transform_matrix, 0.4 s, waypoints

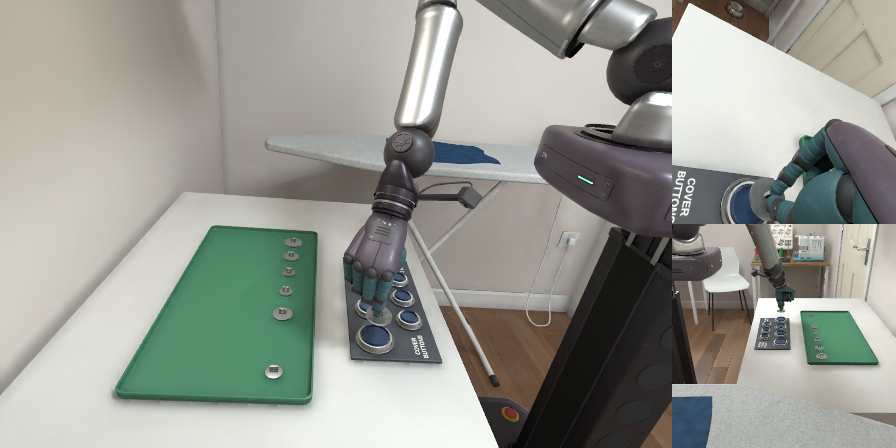R 409 118 77, 0 0 -100, 37 93 0, 0, tips 15 36 123, 17 51 125, 7 45 63, -10 42 56, -22 41 52. Camera 492 576 433, -2 -90 -44, -100 -2 8
matrix: -0.931 0.366 0.003 0.409 0.366 0.931 -0.001 0.118 -0.003 0.000 -1.000 0.077; gripper: 0.000; thumb: 0.015 0.036 0.123; index: 0.017 0.051 0.125; middle: 0.007 0.045 0.063; ring: -0.010 0.042 0.056; little: -0.022 0.041 0.052

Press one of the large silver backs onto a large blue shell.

matrix: -0.936 0.351 0.001 0.407 0.351 0.936 -0.001 0.118 -0.002 -0.001 -1.000 0.069; thumb: 0.016 0.043 0.122; index: 0.018 0.045 0.123; little: -0.021 0.040 0.052
